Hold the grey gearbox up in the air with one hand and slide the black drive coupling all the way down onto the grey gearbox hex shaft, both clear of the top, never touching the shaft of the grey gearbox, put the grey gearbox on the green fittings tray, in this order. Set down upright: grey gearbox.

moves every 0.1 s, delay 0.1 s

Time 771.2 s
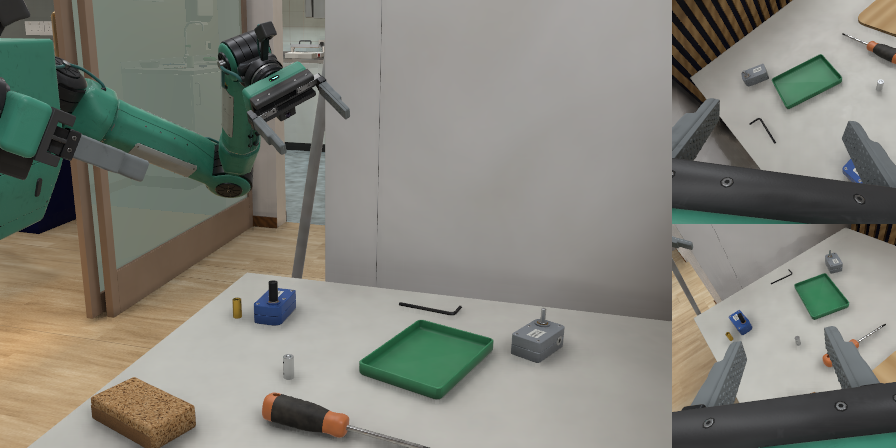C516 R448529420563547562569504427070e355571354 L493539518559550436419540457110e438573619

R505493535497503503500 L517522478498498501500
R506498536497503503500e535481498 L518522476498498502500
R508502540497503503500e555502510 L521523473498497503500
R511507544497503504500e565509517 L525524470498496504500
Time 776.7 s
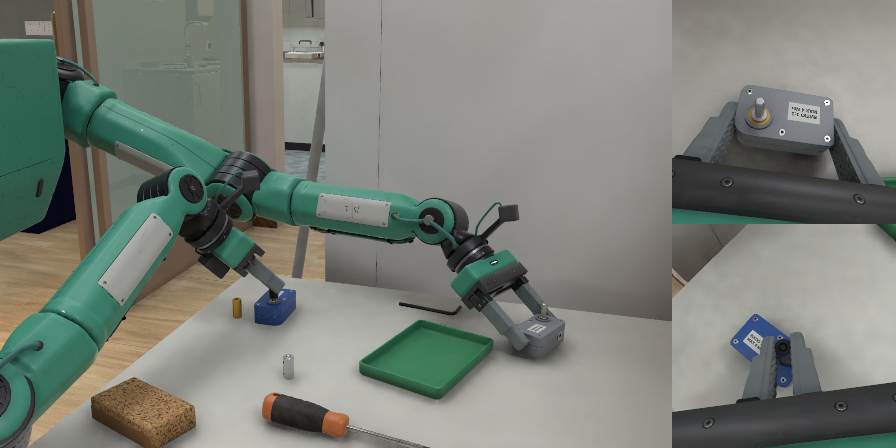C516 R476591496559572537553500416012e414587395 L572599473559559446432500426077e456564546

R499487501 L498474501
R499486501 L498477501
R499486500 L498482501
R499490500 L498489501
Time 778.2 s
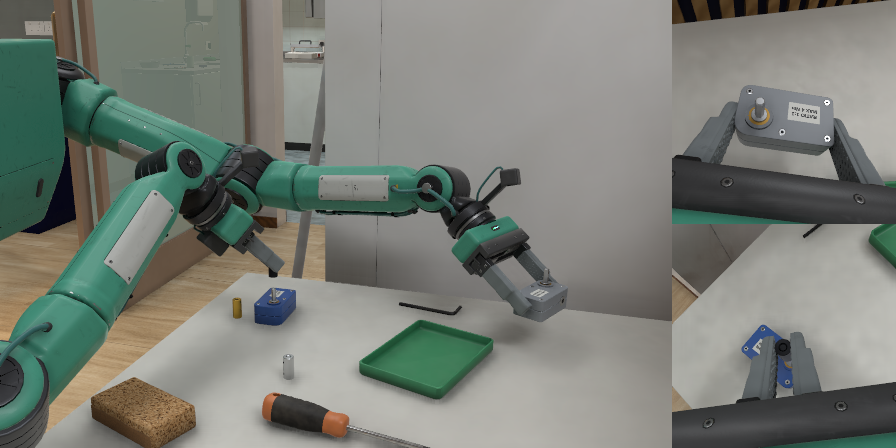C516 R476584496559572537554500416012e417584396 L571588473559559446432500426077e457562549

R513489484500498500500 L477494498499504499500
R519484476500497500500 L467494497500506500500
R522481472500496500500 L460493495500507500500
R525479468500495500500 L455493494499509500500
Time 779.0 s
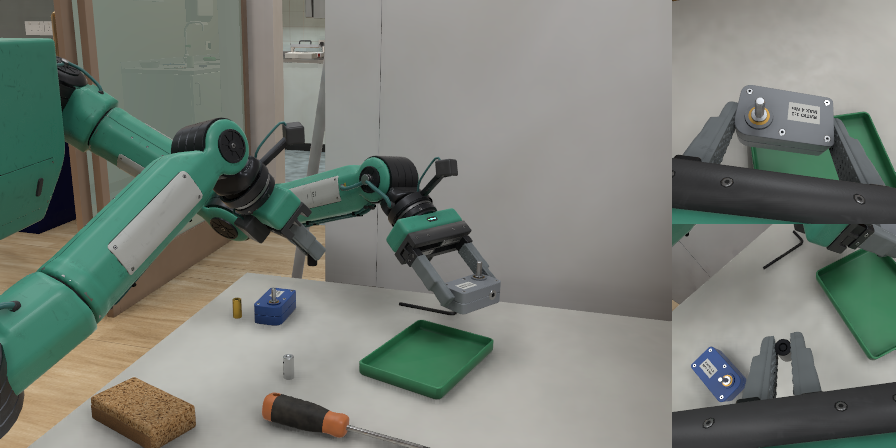C516 R493572476555572543562500421012e416572383 L544584469549559436420501440077e450580564

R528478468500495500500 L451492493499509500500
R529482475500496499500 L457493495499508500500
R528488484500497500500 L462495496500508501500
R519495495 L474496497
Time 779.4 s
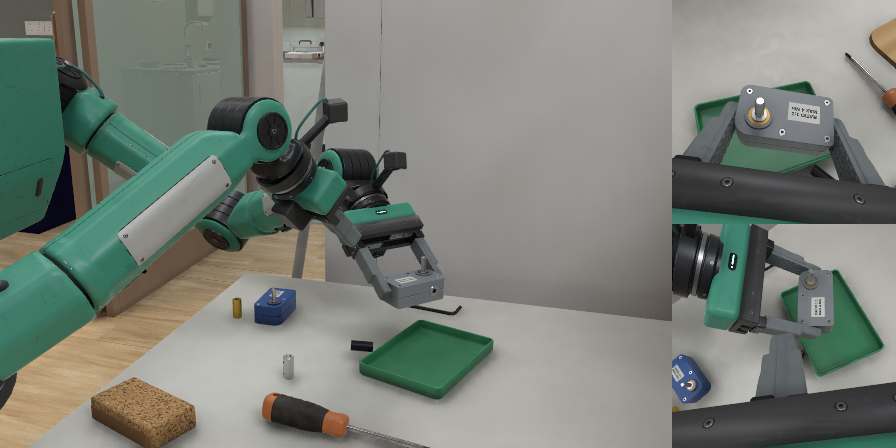C516 R506563463552571547567500426000e417565380 L524582466541558430413501450077e445587569

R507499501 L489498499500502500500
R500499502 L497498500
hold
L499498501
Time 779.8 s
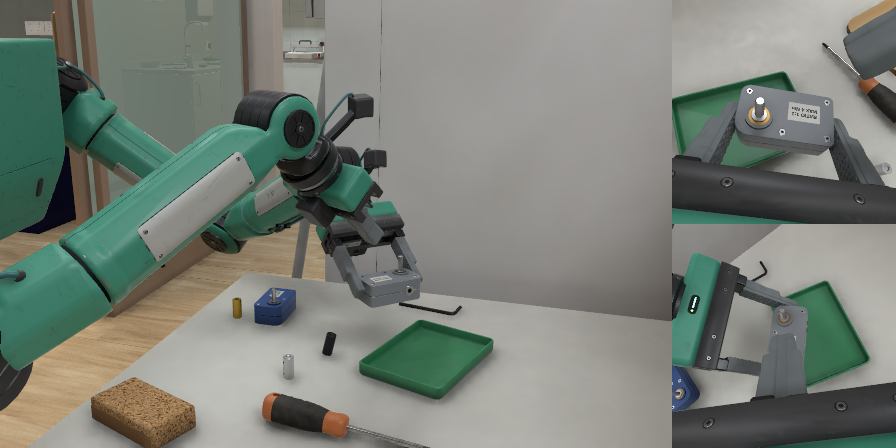C516 R512562462551572548568501427000e419563382 L518581465537559428411501454077e445588570

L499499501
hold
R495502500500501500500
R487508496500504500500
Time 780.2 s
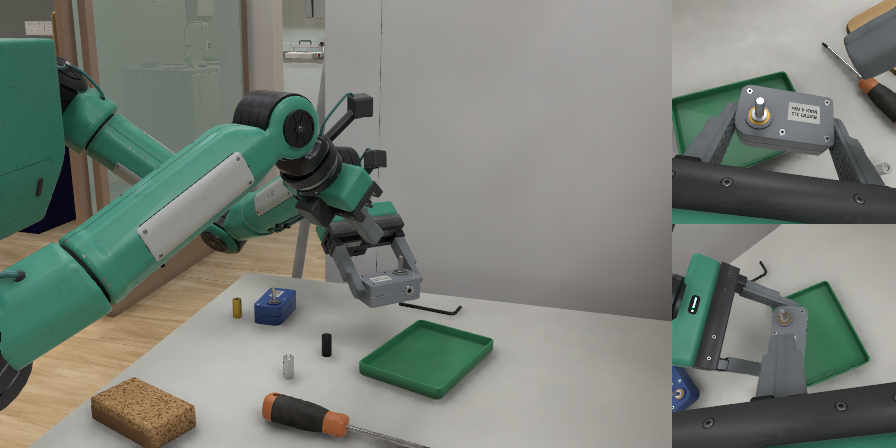C516 R512562462551572548568501427000e419563382 L518581465537559428411501454077e445588570

R477515493500507500540
R468522491500510499540
R464528494500512499540
R465535500500513499529
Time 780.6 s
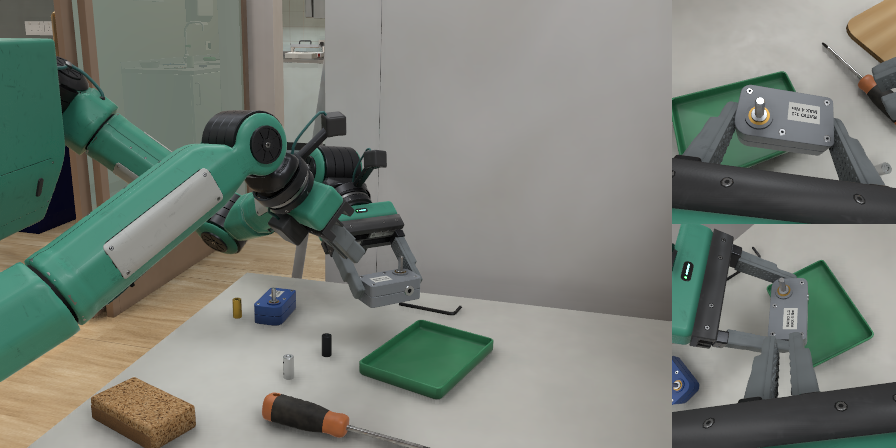C516 R503569459556572542560500420021e411567376 L518581465537559428411501454077e445588570

R469540507500513499500
R475539513500513499500
R481534515500511500500
R486525513500508500500
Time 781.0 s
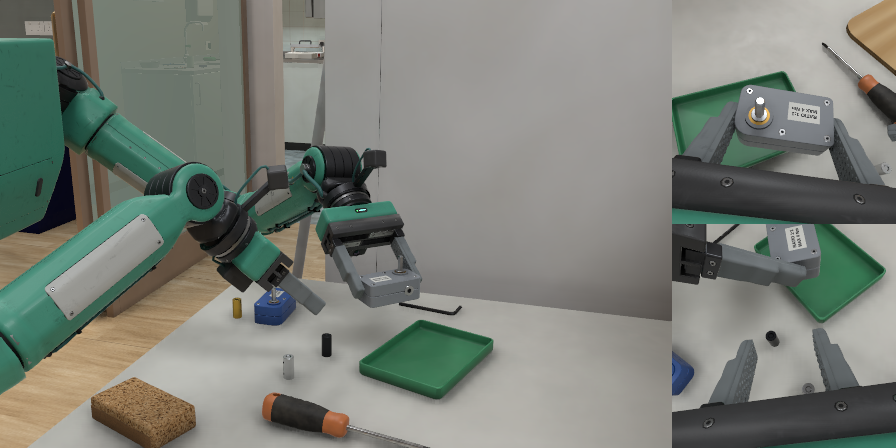C516 R489587461565570530542500409050e400580376 L518581465537559428411501454077e445588570

R490517508500506500500
R495508504 L499498501
hold
hold
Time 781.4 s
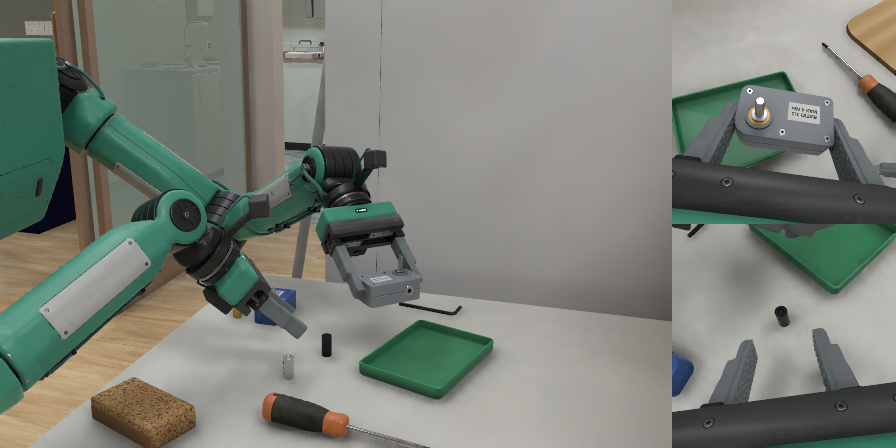C516 R486593464566570525535500406050e399584377 L518581465537559428411501454077e445588570

hold
R502500502499496500486
R506502503499493500500
R509504503500491500500
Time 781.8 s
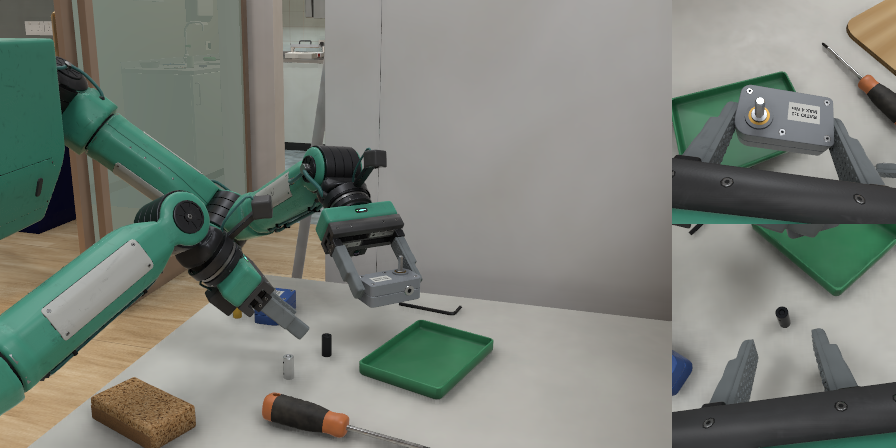C516 R487594464565571527539500408038e399583377 L518581465537559428411501454077e445588570

R511504504500489500500
R512504505500488500500
R511505505500489500500
R511509506500491500500
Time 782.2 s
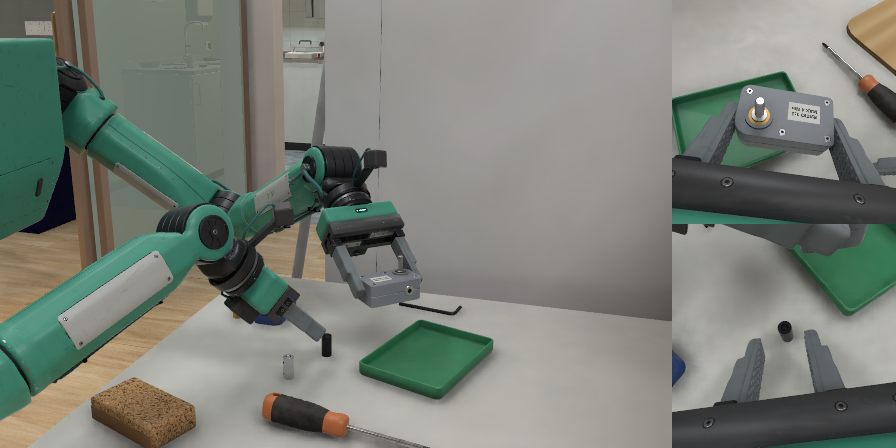C516 R492596466560571537553500415036e400581377 L518581465537559428411501454077e445588570

R512512508500494500500
R510512508
R507509506
R502504503
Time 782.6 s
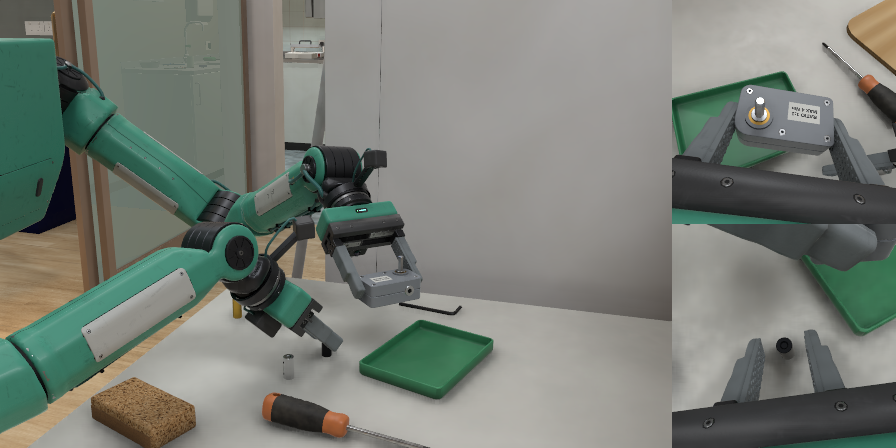C516 R497601468557571542559500419036e403582379 L518581465537559428411501454077e445588570

R500500501
hold
R499499501500500500464
hold
hold
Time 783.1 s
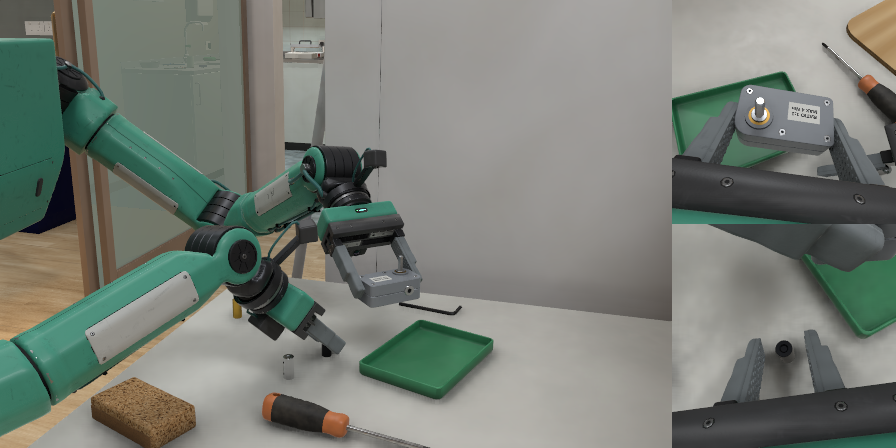C516 R497602469557571542559500419028e403582380 L518581465537559428411501454077e445588570

hold
hold
R499495500
R499490500
R498483500
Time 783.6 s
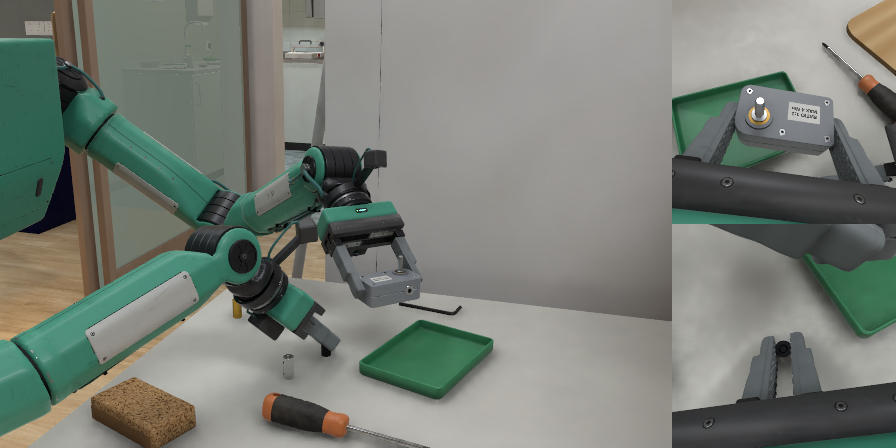C516 R497602469557571542559500419012e403582380 L518581465537559428411501454077e445588570

R497478500
R495474498
R494472497
R494475497
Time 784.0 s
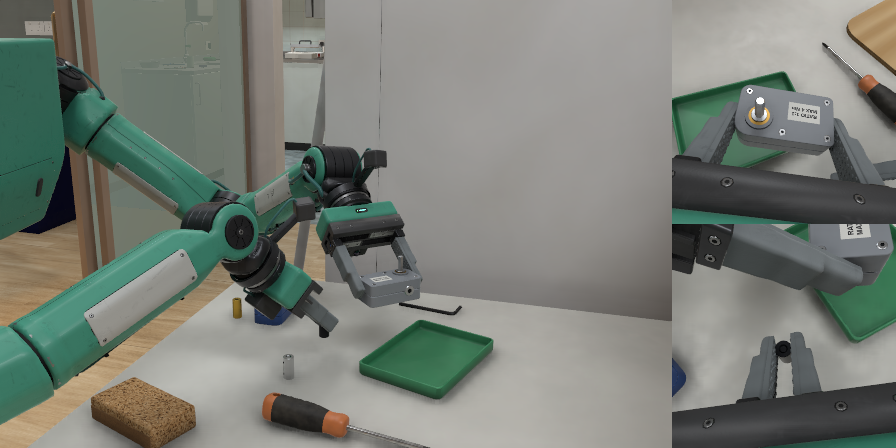C516 R496593468557571542559500419012e405579378 L518581465537559428411501454077e445588570

R494480498
R497488499
hold
hold
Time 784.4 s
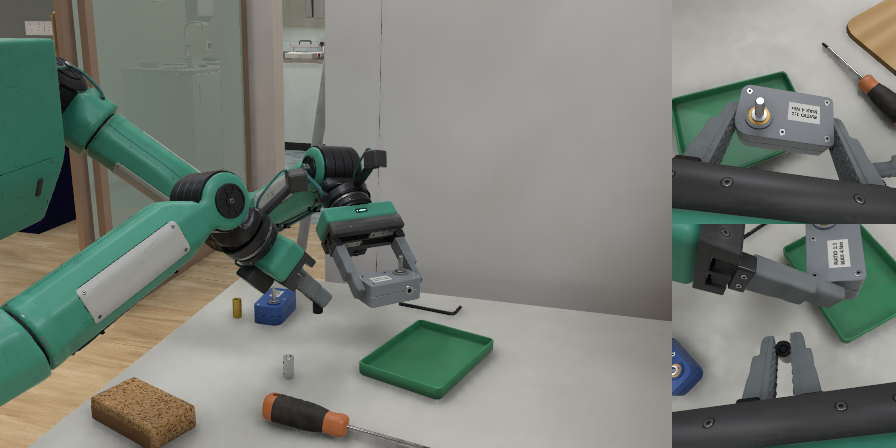C516 R494585467557571542559500419012e406576377 L518581465537559428411501454077e445588570

hold
hold
hold
R498498502
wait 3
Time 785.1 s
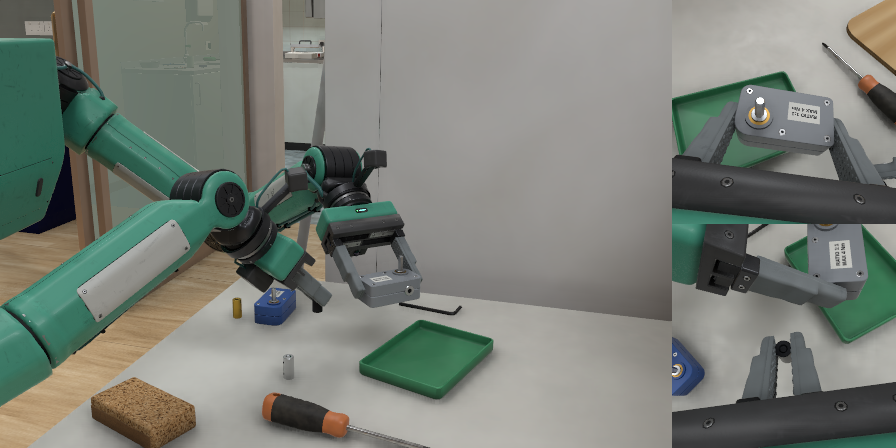C516 R494585467557571542559500419012e406576377 L518581465537559428411501454077e445588570

R501490493500499499500
R504480485500498499500
R506471478500497500500
R510466476500496500500
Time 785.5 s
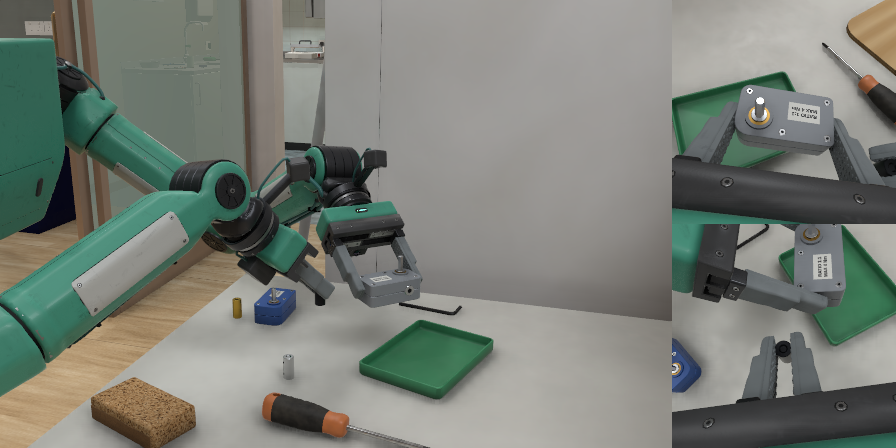C516 R496580463557570543561500420012e406573375 L518581465537559428411501454077e445588570

R521464483500495500500
R531468496499495500500
R535477511499496500500
R533487520500497499500
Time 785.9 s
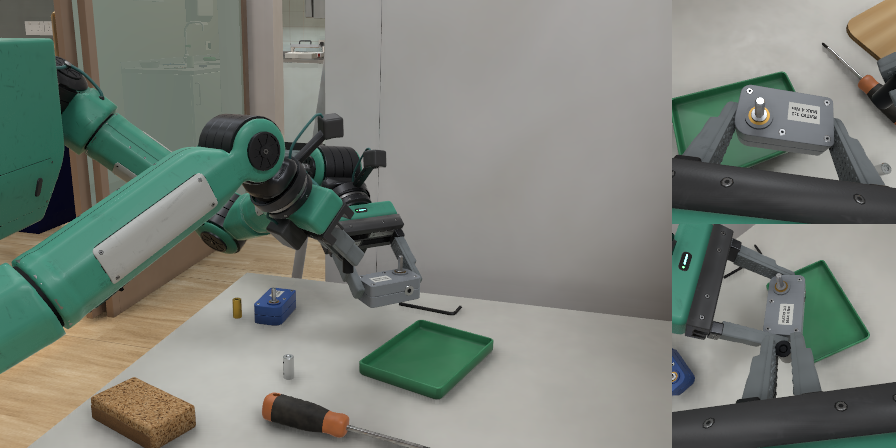C516 R506566457553571546566500425012e411565375 L518581465537559428411501454077e445588570

R527493520500497499500
R519495515
R509497508
R502498503500500499500
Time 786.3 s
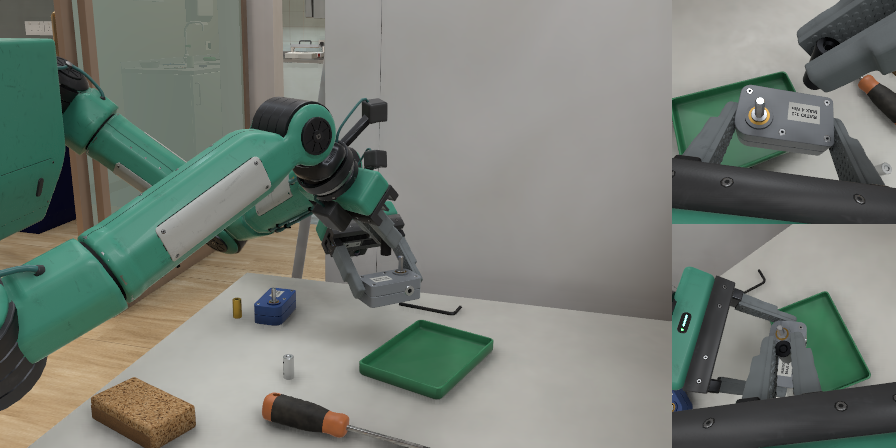C516 R517564465552571548569499427012e422562384 L518581465537559428411501454077e445588570

hold
hold
R502500506
R506502511500499501500
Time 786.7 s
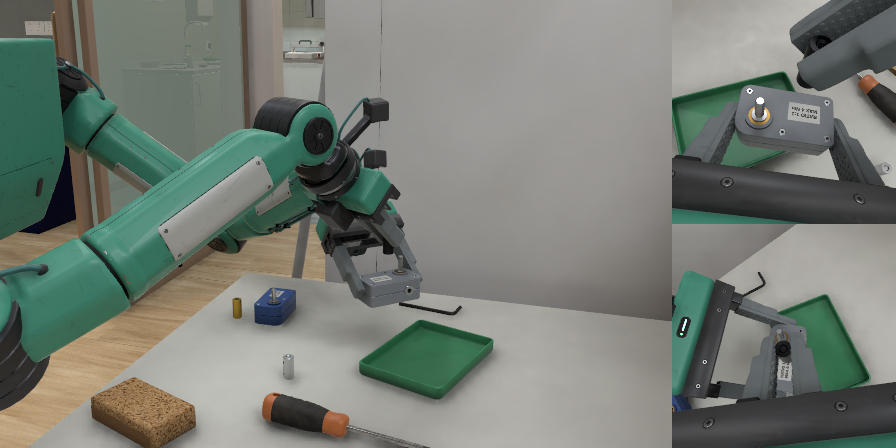C516 R517564465552570548569499427012e422562385 L518581465537559428411501454077e445588570

R508502513
R508502512
R505503510
R503503507501500500500
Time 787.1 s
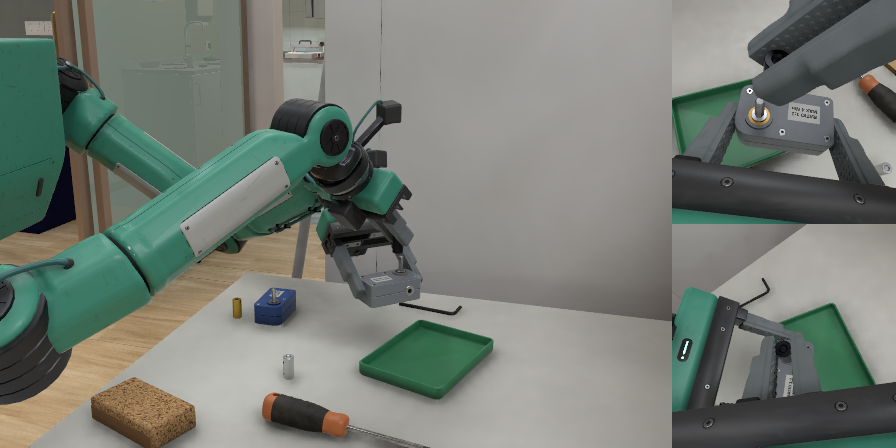C516 R521565470551571549570500428012e426562389 L518581465537559428411501454077e445588570

hold
R499500501500500500500
hold
R499499501
hold
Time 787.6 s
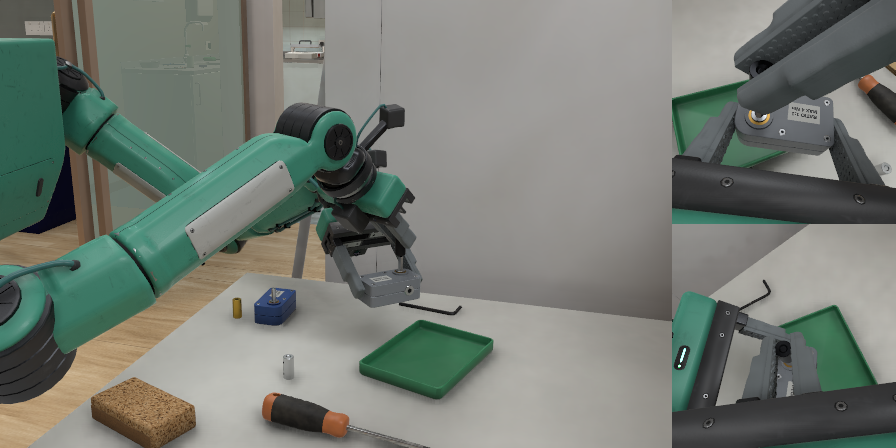C516 R522566471551571549570500428012e426562390 L518581465537559428411501454077e445588570

R499499501
R499500501
R499502501
R499503501
R499504500
R499505501
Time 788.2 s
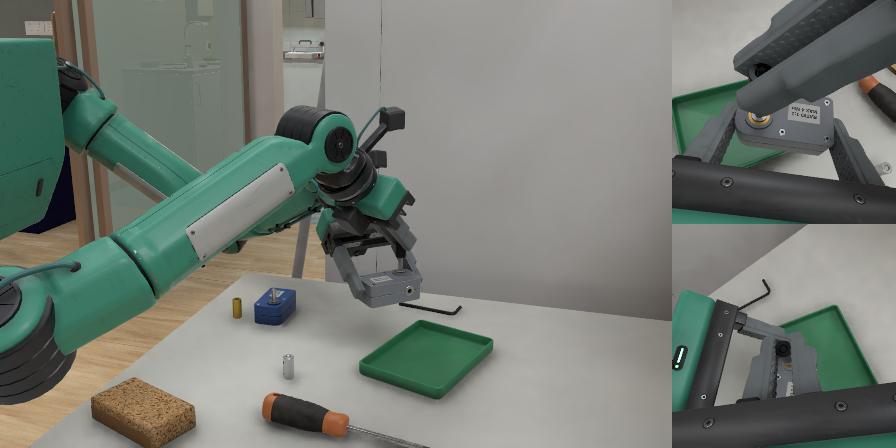C516 R522567471551571549569500428012e426563390 L518581465537559428411500454077e445588570

R499504501
R499503501
R499503501
R499504501
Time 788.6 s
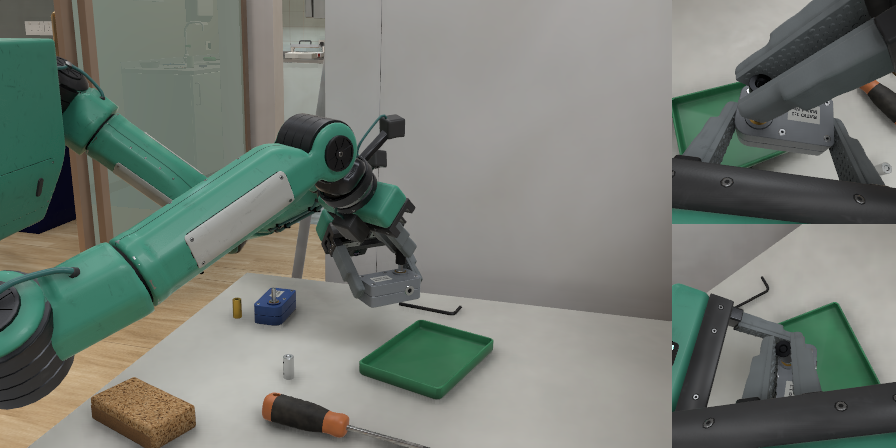C516 R522569471551571549570500428012e426564390 L518581465537559428411501454077e445588570

R499504501
R499504501
R499504501
R499504501
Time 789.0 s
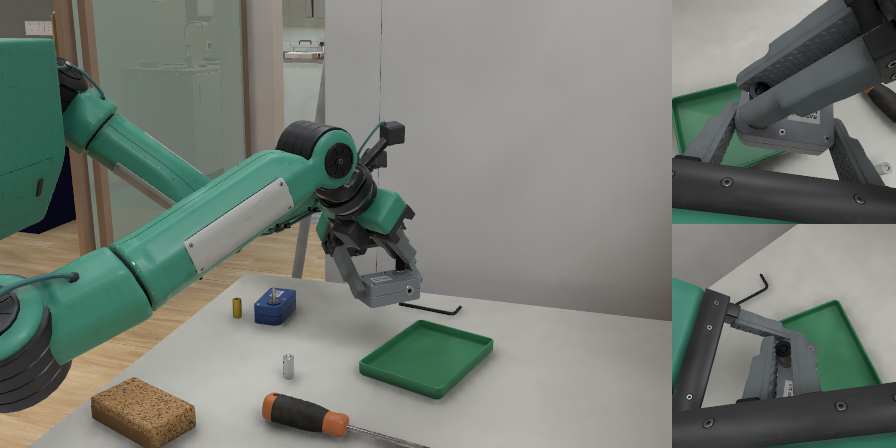C516 R522571471551571549570500428012e425565390 L518581465537559428411500454077e445588570

hold
hold
hold
R499500501
R499499501500500501515
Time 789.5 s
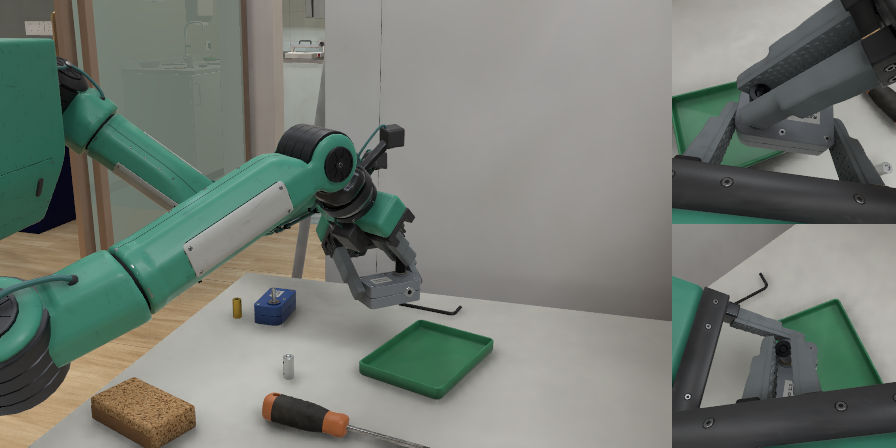C516 R522572471551571549569500428012e425565390 L518582465537559428411500454077e445588570

hold
R499500502500500500500
hold
R498497499
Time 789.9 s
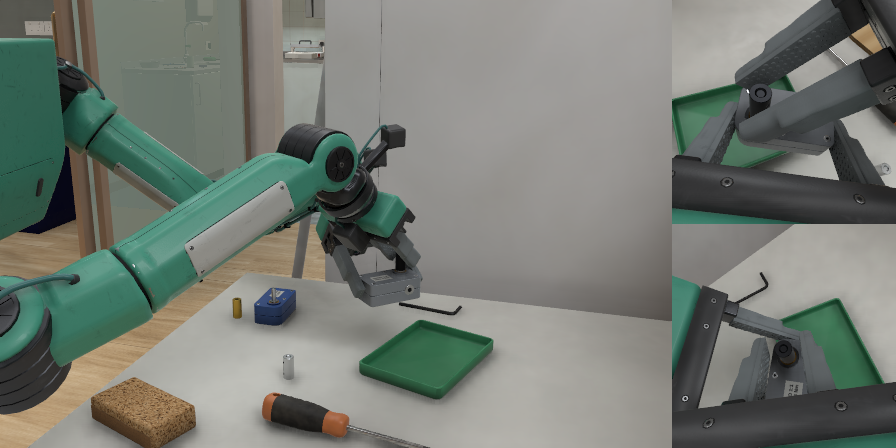C516 R522572471550571549569501428027e425565391 L518581465537559428411501454077e445588570

R492490494
R484483487 L500499501500499500500
R476478480 L505501500500496500500
R470477474 L512504498500492500500
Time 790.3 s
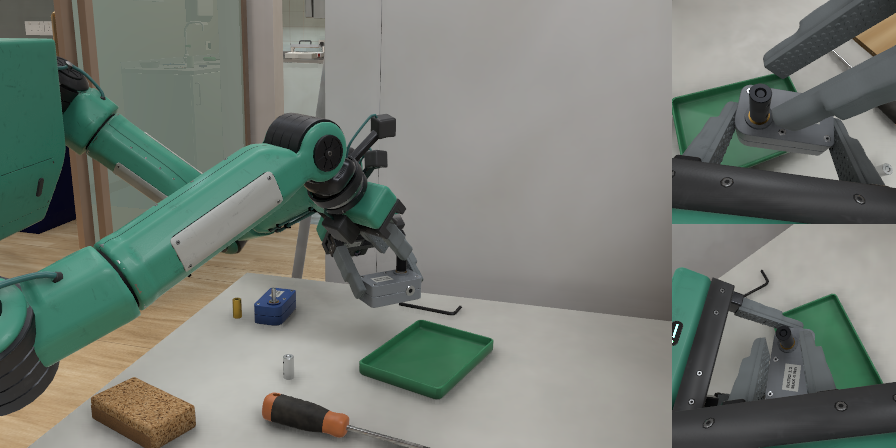C516 R518568467551571549569501428027e423564387 L519581465538559429412500453077e445588570

R469478472 L519507496500488500500
R470480473 L523510496499486499500
R476484480 L522517497499487499500
R482489486 L517524499500489500500
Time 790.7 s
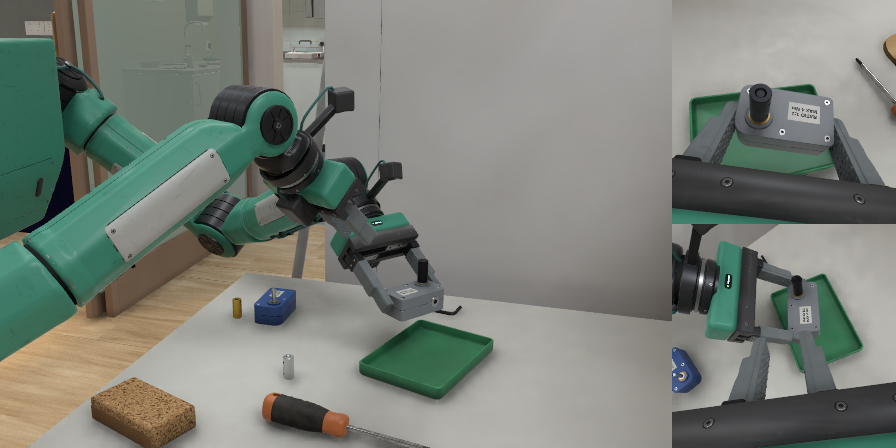C516 R505559455551571549569500428027e414561376 L528586463550558436421501439077e444588565

R490493493 L509524500
L503520501
L499511501
hold
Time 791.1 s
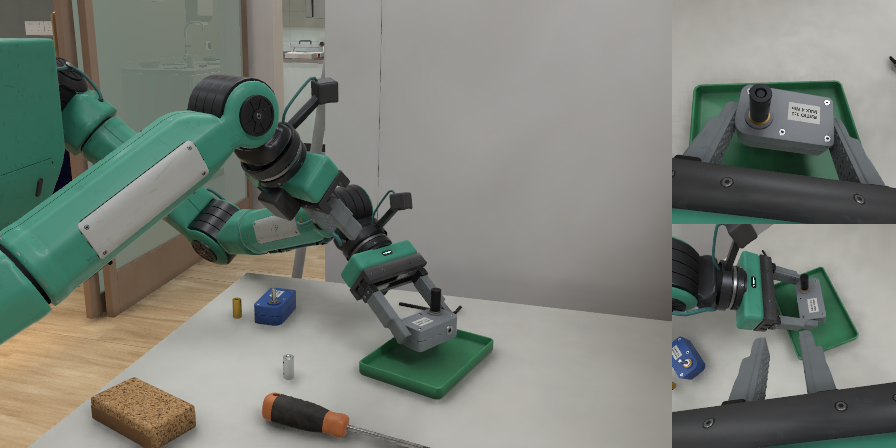C516 R502557452550571549569501428027e411560372 L531596463554559440426500433077e442591562

hold
hold
hold
L500500502
L500502502500499500500
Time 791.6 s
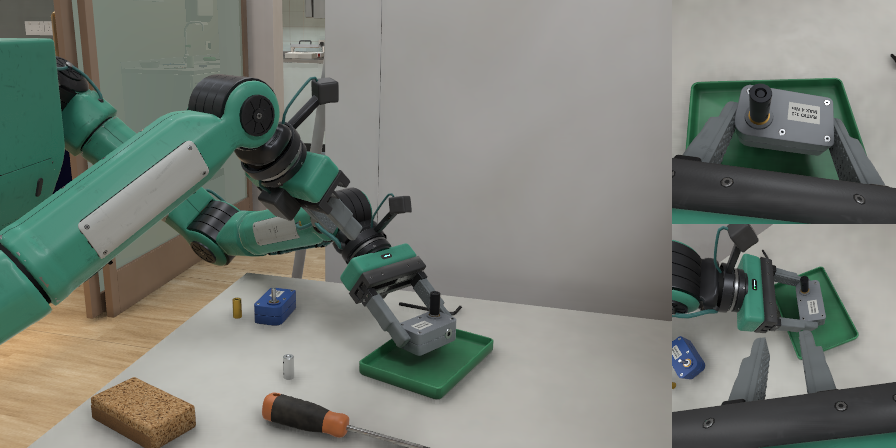C516 R502557452550571549569501428027e411560372 L531596463554559440426501433077e442591562

L500504501
L500503500
L500503501
L499503501
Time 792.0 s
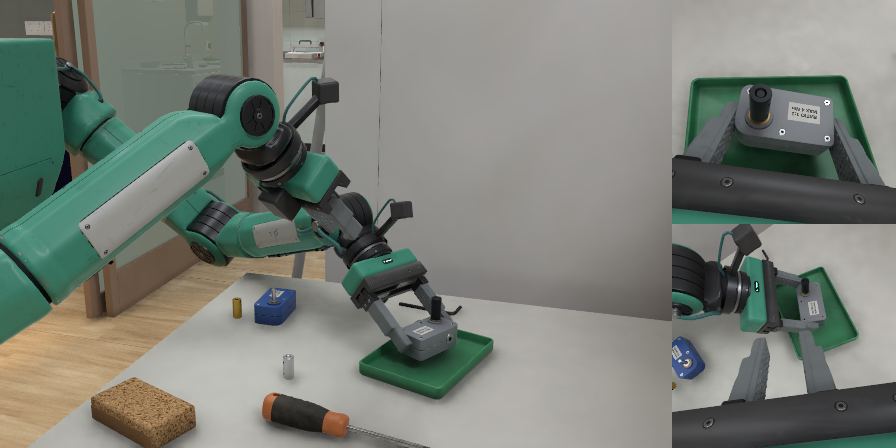C516 R502557452550571549569501428027e411560372 L532598463555559441426501432077e442592562

L499504501
L499504501
L499503501
L499503502
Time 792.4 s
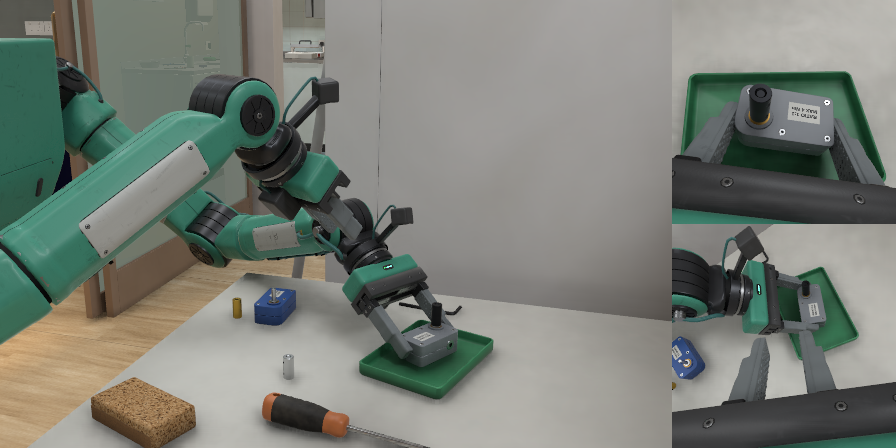C516 R502557452550571549569501428027e411560372 L532600463555559441426501432077e441592562

L499503502
L499504501
L498503501
L499498501
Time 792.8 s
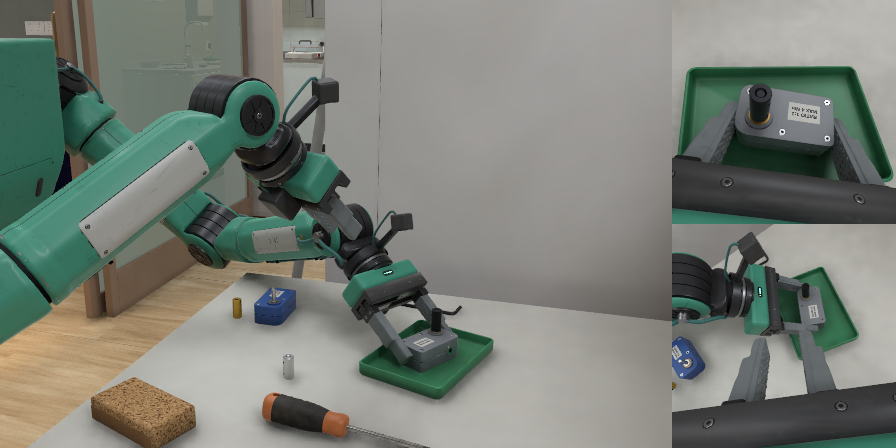C516 R502557452550571549569501428027e411560372 L532602463555559441426501432077e440593562

L499498501
hold
hold
hold
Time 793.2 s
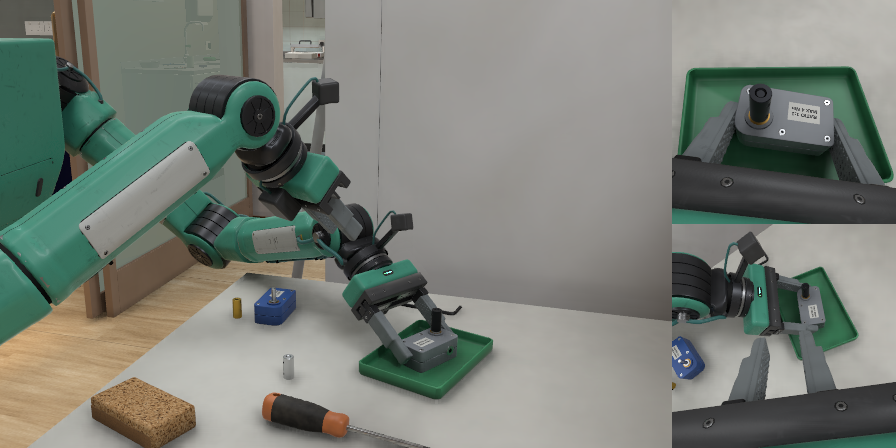C516 R502557452550571549569501428027e411560372 L532602463555559441426501432077e441593562

hold
L499499501500500500517
hold
hold
L499499501
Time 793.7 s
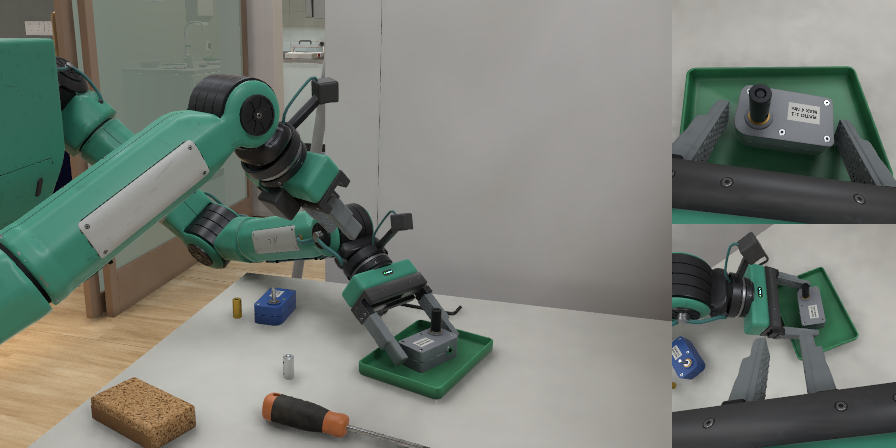C516 R502557452550571549569501428027e411560372 L532602463555559441426501432094e441593562

L499498501
L496489504
L492478509
L487469515
L483463520
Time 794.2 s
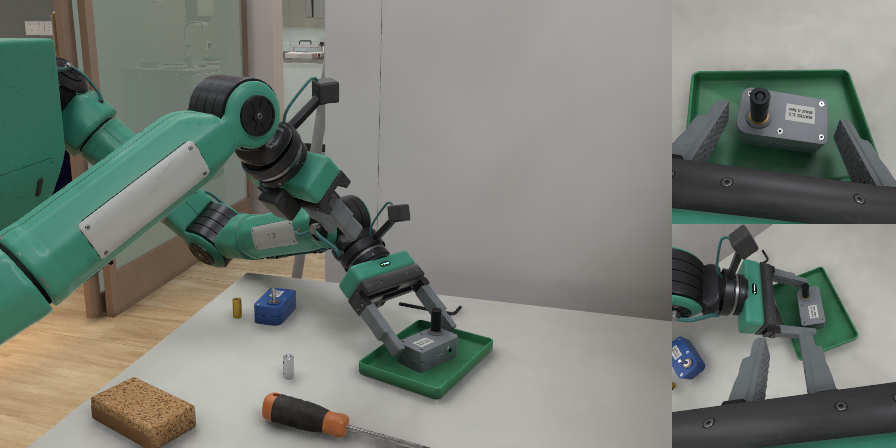C516 R502557452550571549569501428027e411560372 L530598464555559441426501432094e441592564

L482462521
L482465521
L485473517
L488479513
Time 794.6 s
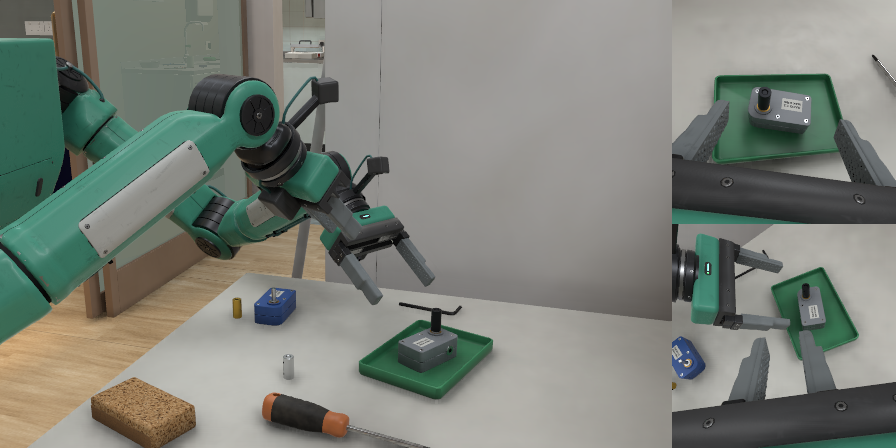C516 R502557452550571549570501428027e411560372 L523583472555559441426501432094e442591571

L493488508
hold
hold
hold
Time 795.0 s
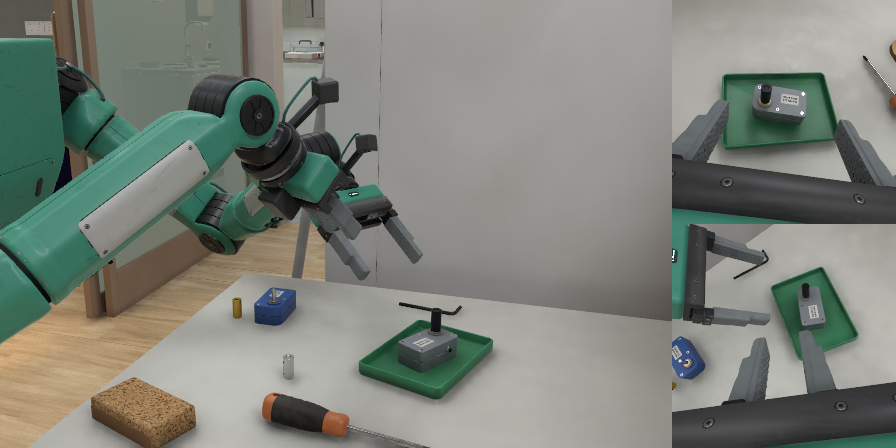C516 R502557452550571549569501428027e411560372 L520577476555559441426500432094e443590574

hold
hold
hold
L500499501
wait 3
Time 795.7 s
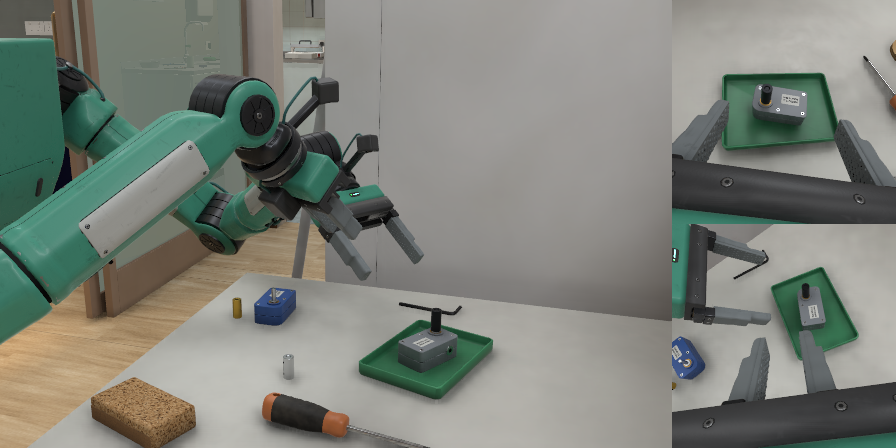C516 R502557452550571549569501428027e411560372 L520577476555559441426500432094e443590574

hold
hold
hold
hold
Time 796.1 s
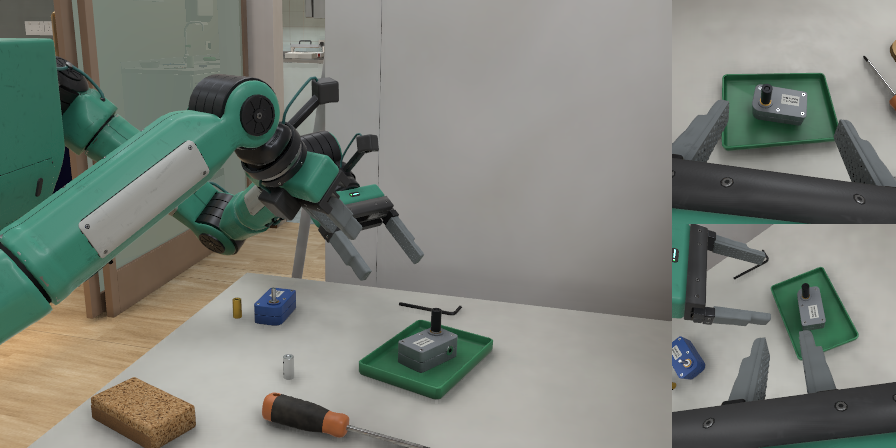C516 R502557452550571549569501428027e411560372 L520577476555559441426500432094e443590574

hold
hold
hold
hold
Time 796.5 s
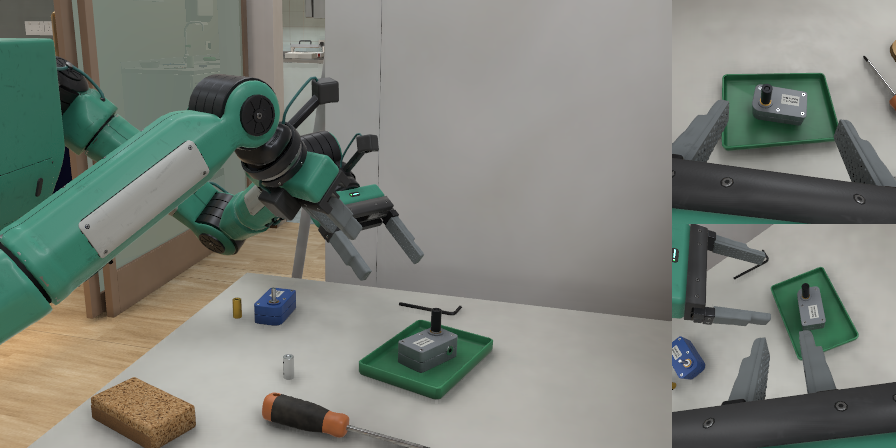C516 R502557452550571549569501428027e411560372 L520577476555559441426500432094e443590574

done
